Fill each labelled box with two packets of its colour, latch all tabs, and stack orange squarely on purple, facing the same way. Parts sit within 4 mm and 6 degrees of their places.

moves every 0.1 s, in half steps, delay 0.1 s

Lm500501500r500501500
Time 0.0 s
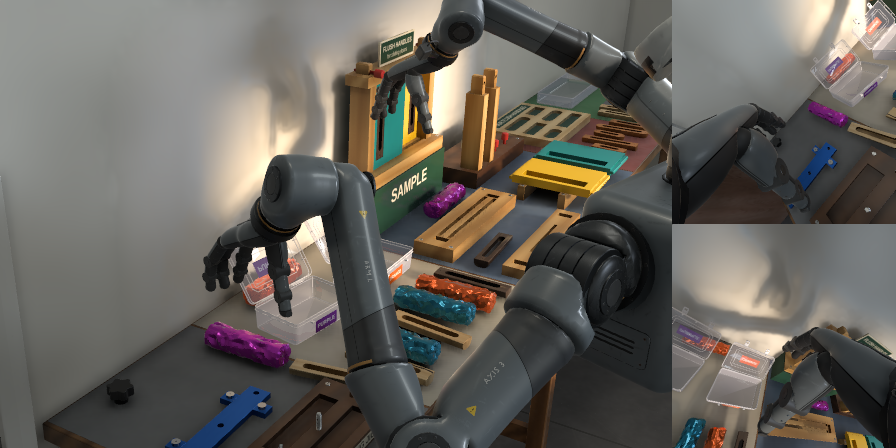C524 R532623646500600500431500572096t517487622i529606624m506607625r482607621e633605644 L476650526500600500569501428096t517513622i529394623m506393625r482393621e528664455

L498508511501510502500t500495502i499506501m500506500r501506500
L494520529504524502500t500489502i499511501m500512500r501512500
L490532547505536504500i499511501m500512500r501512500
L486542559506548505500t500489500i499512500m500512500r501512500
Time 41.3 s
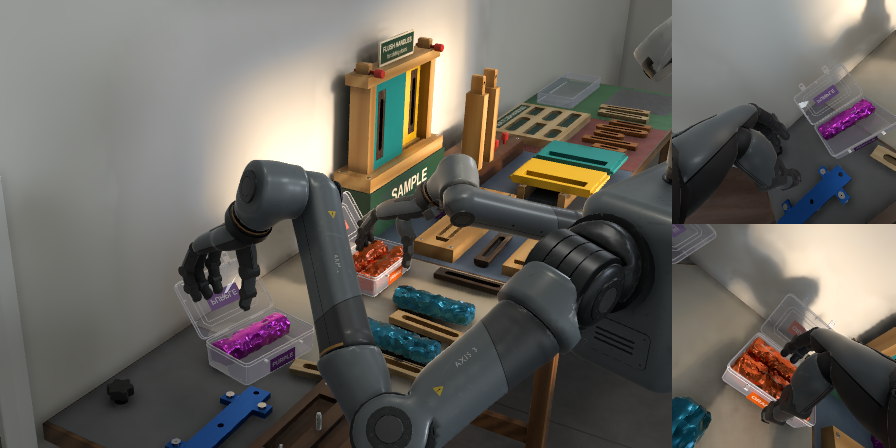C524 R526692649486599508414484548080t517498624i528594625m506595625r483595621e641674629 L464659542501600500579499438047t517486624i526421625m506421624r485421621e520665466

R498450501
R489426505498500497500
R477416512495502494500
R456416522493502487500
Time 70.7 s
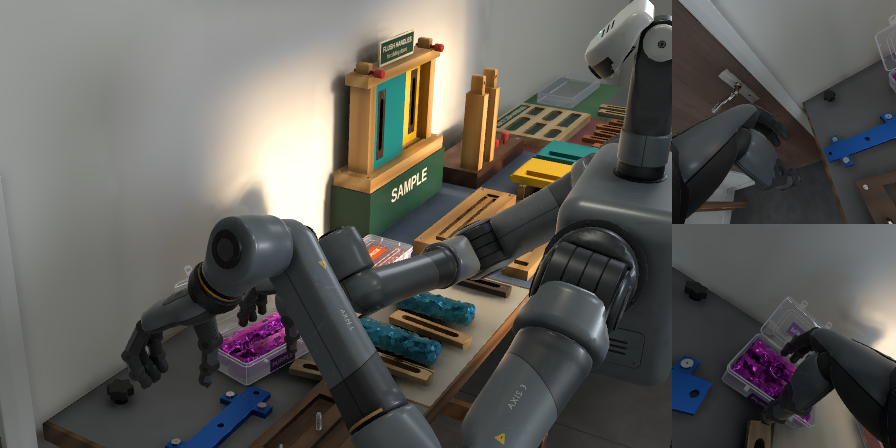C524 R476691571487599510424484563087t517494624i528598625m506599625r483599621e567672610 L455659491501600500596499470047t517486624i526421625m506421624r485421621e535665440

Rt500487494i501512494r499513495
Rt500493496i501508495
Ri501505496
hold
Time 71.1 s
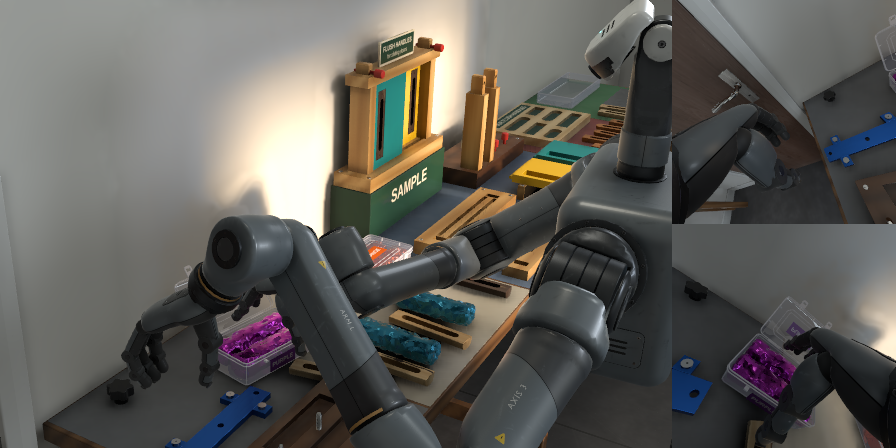C524 R476691571487599510424484563096t517478617i530611621m506616620r481615616e567672610 L455659491501600500596499470047t517486624i526421625m506421624r485421621e535665440

hold
hold
R500486500
R500464500
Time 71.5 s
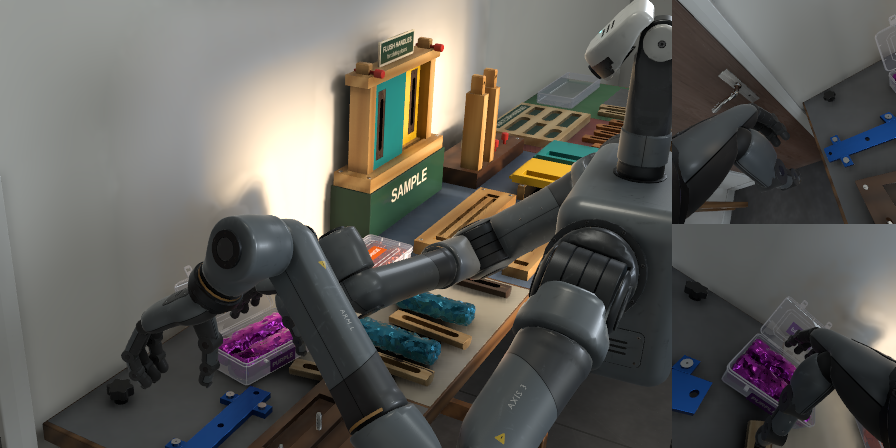C524 R476691571487599510424484563096t517478617i530615618m506617620r481616616e567672610 L455659491501600500596499470047t517486624i526421625m506421624r485421621e535665440

R494438505499500498500e477466509
R482422513496502495500e462434525
R466420527494502492500e453410534
R446428542491502487500e456410522
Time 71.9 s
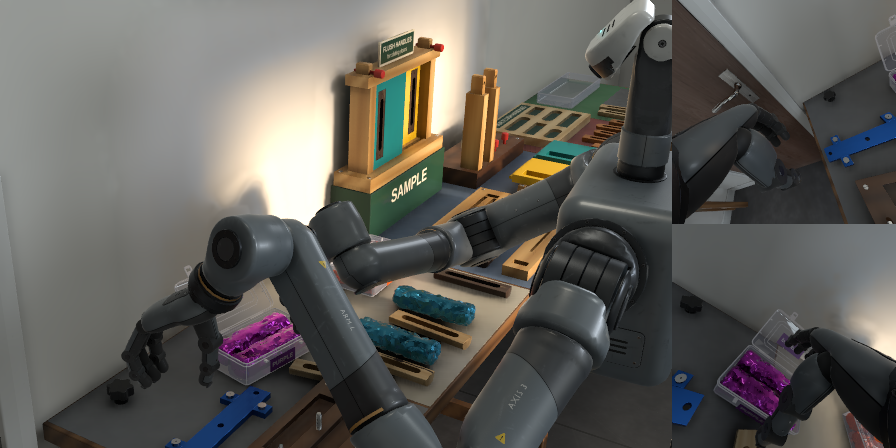C524 R475682572488599509424485563096t517478617i530615618m506617620r481616616e562664612 L455659491501600500596499470047t517486624i526421625m506421624r485421621e535665440

R443440544489504485500e467430502
R453454537489504488500e475444496
R469472522493502493500e484460499
R487486512
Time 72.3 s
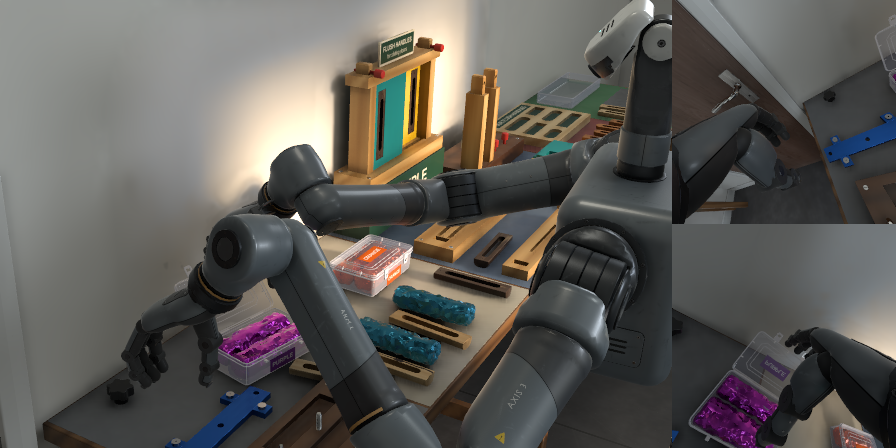C524 R464667580499600501425498566096t517478617i530615618m506617620r481616616e554648614 L455659491501600500596499470047t517486624i526421625m506421624r485421621e535665440

hold
hold
hold
hold
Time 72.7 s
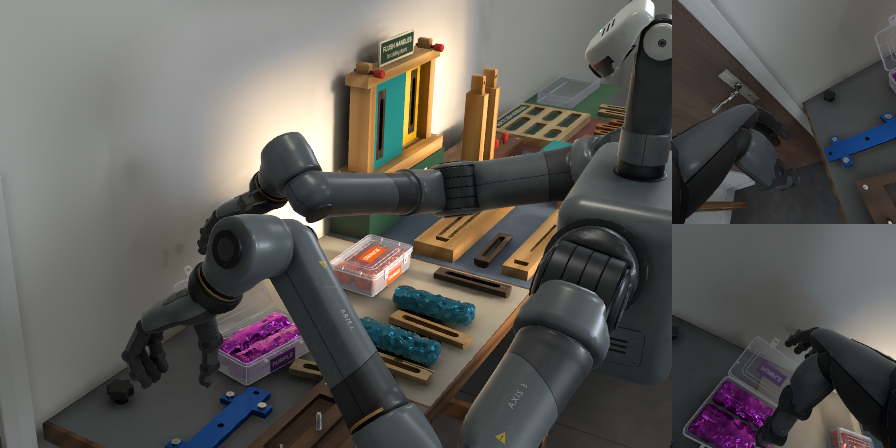C524 R462665582500600500425500566096t517478617i530615618m506617620r481616616e554646615 L455659491501600500596499470047t517486624i526421625m506421624r485421621e535665440

hold
R500502500
hold
R500502500
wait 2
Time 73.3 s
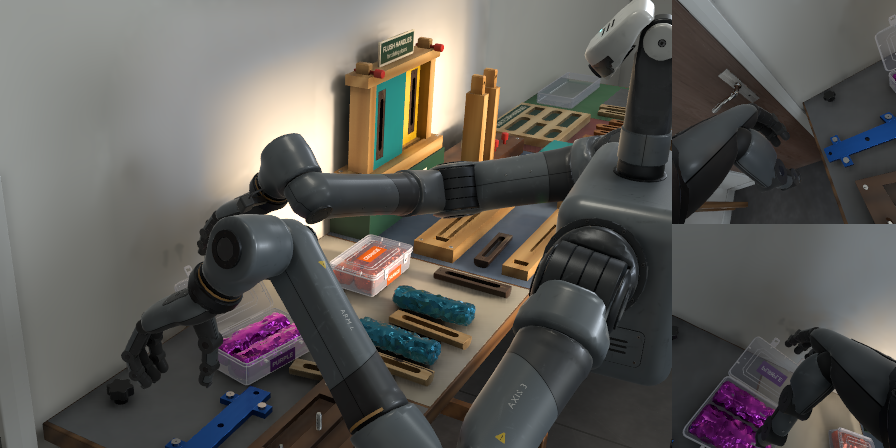C524 R462665582499600500425499566096t517478617i530615618m506617620r481616616e554646614 L455659491501600500596499470047t517486624i526421625m506421624r485421621e535665440

R490512510
R478524521
R473532524
R474532522
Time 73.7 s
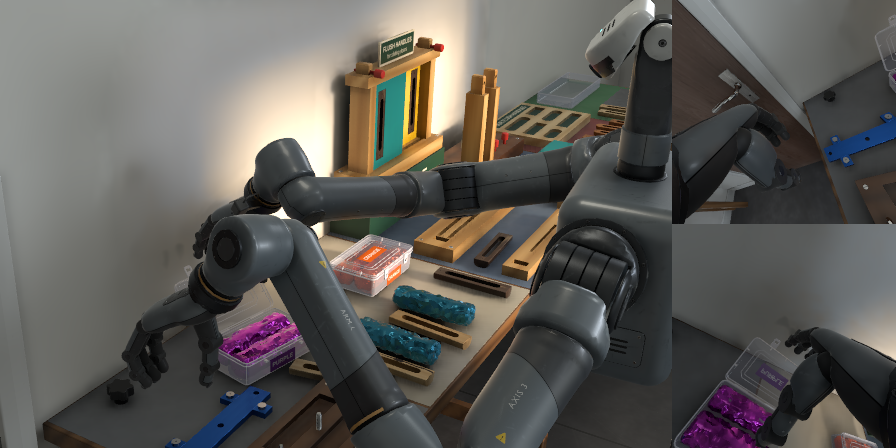C524 R460668584500600500425500566096t517478617i530615618m506617620r481616616e554646614 L455659491501600500596499470047t517486624i526421625m506421624r485421621e535665440

R487536512
R498542501
R503546498
R505540496
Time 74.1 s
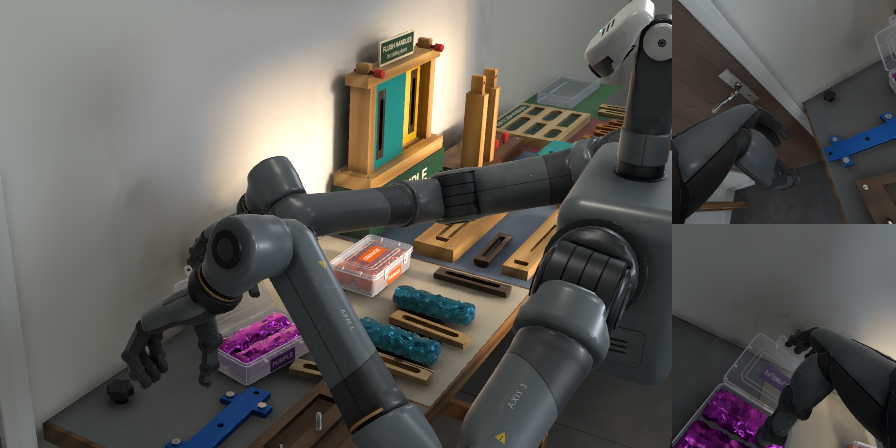C524 R457676587500600500425500566096t517478617i530615618m506617620r481616616e554649614 L455659491501600500596499470047t517486624i526421625m506421624r485421621e535665440

R513518491
R521492482
R526480478
R528478477e500498507
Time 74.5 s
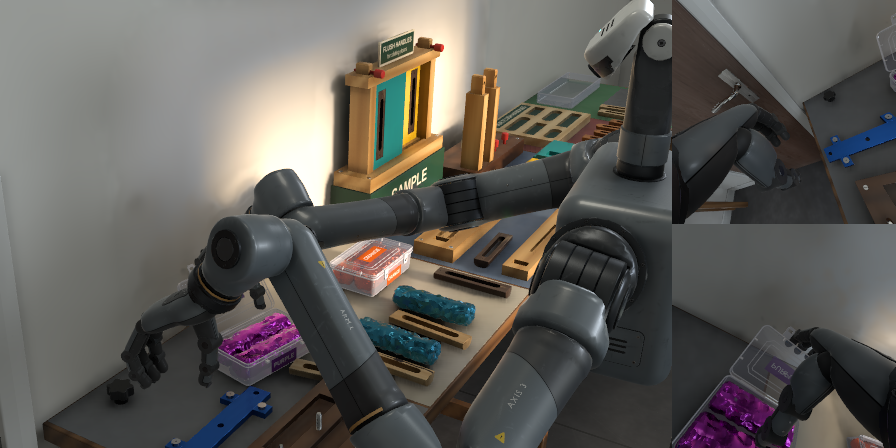C524 R460680584499600500425499566096t517478617i530615618m506617620r481616616e556652614 L455659491501600500596499470047t517486624i526421625m506421624r485421621e535665440

R540474466
R553472454
R562480445i500499501e506508501
R565494443e502500506
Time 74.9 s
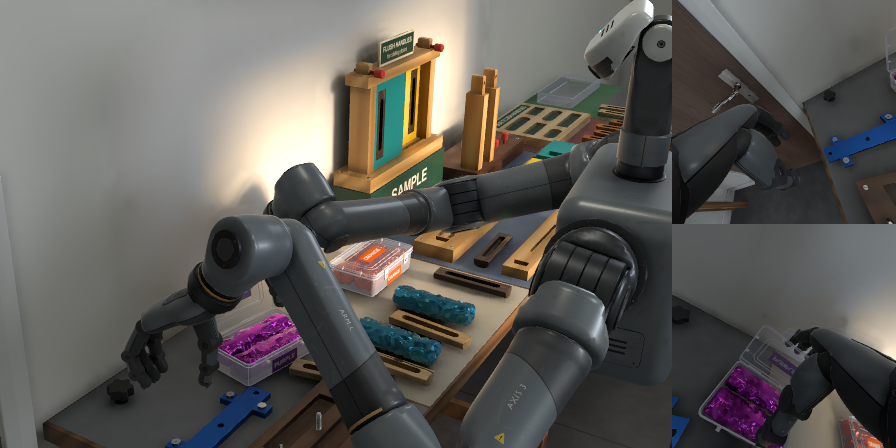C524 R467675577499600500425499566096t517478617i530615618m506617620r481616616e556653615 L455659491501600500596499470047t517486624i526421625m506421624r485421621e535665440

R563516444e505508504
R560534449
R551550455e511526495
R542556462e508512504
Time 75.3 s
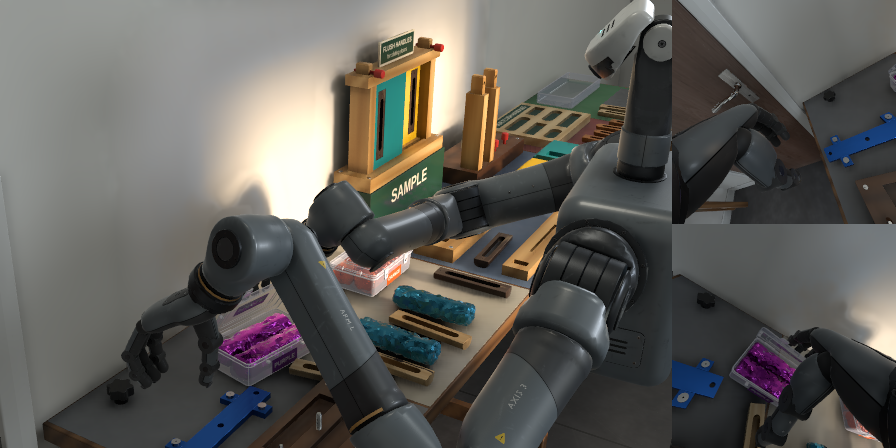C524 R482679564499600500425499566096t517478617i530615618m506617620r481616616e558656615 L455659491501600500596499470047t517486624i526421625m506421624r485421621e535665440

R532554472e506508505
R521548482
R513540491i500501500
R506528498
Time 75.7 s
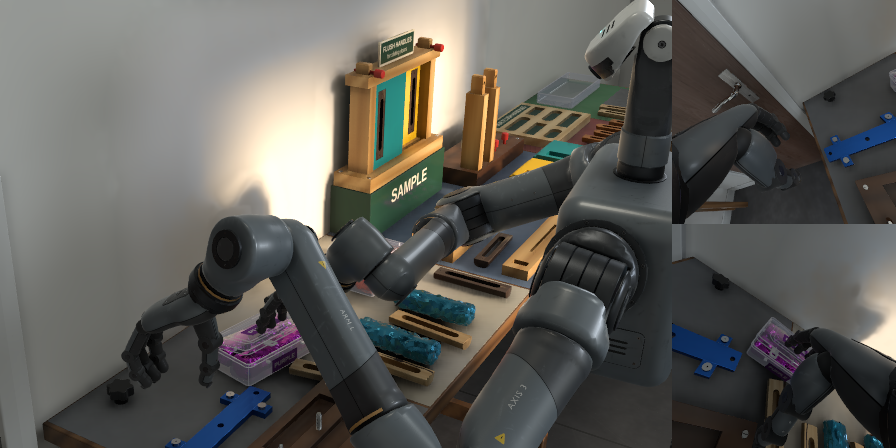C524 R488690559499600501425499566096t517478617i530615619m506617620r481616616e560659616 L455659491501600500596499470047t517486624i526421625m506421624r485421621e535665440

R495498514498500504500
R485472533495500511500
R480474554492498520500
R480490571490498527500
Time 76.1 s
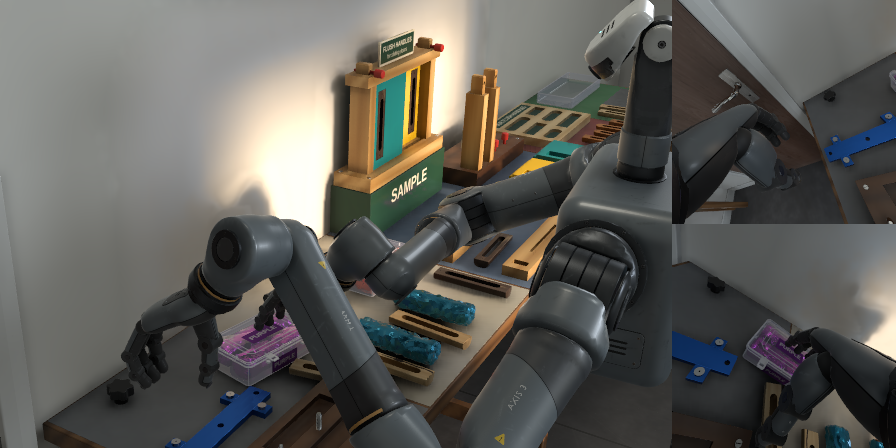C524 R487690562496600499425497566096t517478617i530616618m506617620r481616616e562660618 L455659490501600500596499470047t517486624i526421625m506421624r485421621e535665440

R482500577490498530500
R484502576490498530500
R486502562490498524500
R490502547493498517500
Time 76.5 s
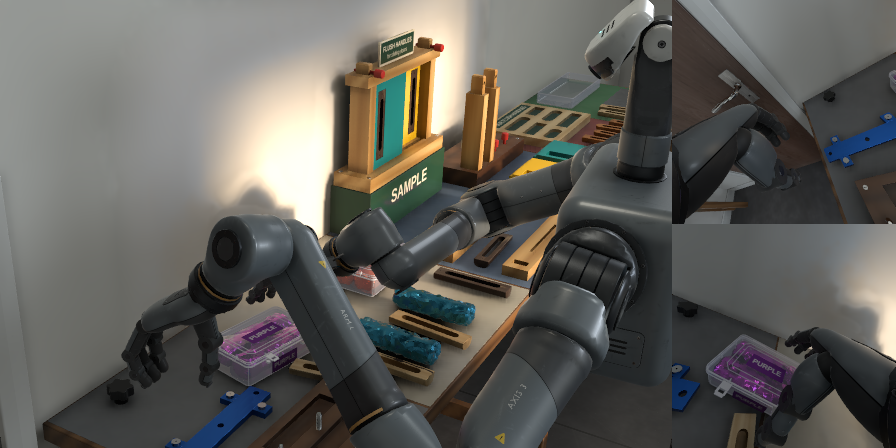C524 R482688579473596491426485565096t517478617i530616618m506617620r481616616e573662632 L455659491501600500595499470047t517486624i526421625m506421624r485421621e535665440

R493500525495498511500 L500500497
hold
hold
hold
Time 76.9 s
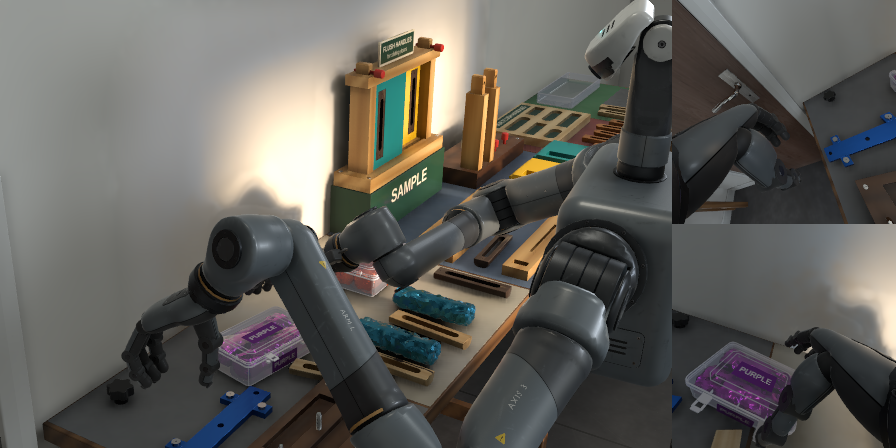C524 R480688583467594488426482565096t517478617i530616618m506617620r481616616e579663637 L455659490501600500596499470047t517486624i526421625m506421624r485421621e535665440

R500518500
R500538500
R500546500
R501542502 L500500503
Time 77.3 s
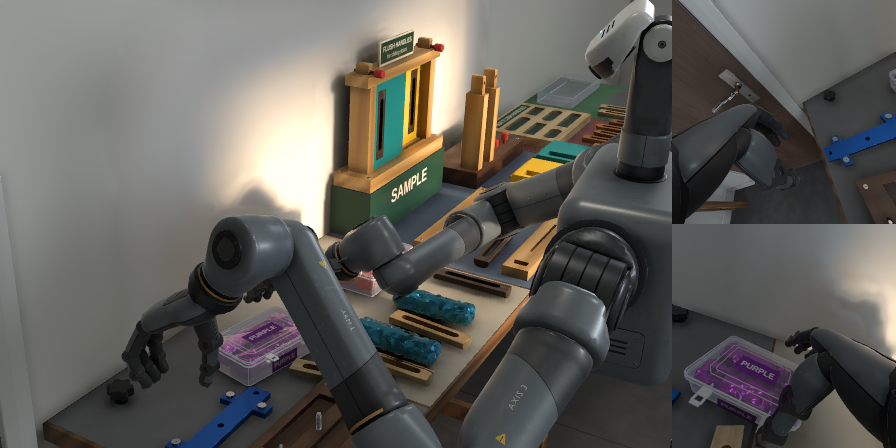C524 R480693583467594488426482565096t517478617i530616618m506617620r481616616e579665637 L455659490501600500596499470047t517486624i526421625m506421624r485421621e535665440

R501526502
hold
hold
hold
